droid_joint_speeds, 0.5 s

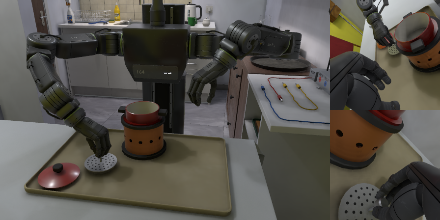R joints 98 35 -114 81 137 -49 -66, 550 -89 61, 0 4 -100, 0 100 4, 10, tips 13 26 104, 19 48 105, 3 49 105, -10 43 103, -23 45 92. L joints 103 65 -88 106 116 -68 -27, 478 208 219, 0 0 -100, -37 93 0, 27, tips 13 -19 104, 18 -60 105, 3 -59 105, -10 -60 102, -23 -61 92. Torso joints 596. Base. Camera 1182 211 503, -90 -14 -41, -16 99 0

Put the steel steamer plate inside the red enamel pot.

[0.33, 0.02, 0.02, 0.04, 0.11, -0.22, 0.15, 1.00, 0.000, 0.000, 0.000, -0.001, -0.002, 0.000, 0.002, -0.003, -0.001, 0.000, 0.000, 0.000, 0.000, 0.000, 0.000, 0.00, 0.00, 0.00, 0.00, 0.00, 0.00, 0.00, 0.66, 0.000, 0.000, 0.000, 0.000, 0.000, 0.000, 0.000, 0.000, 0.000, 0.000, 0.000, 0.000, 0.000, 0.000, 0.000, -0.001, 0.000, 0.000, 0.000]
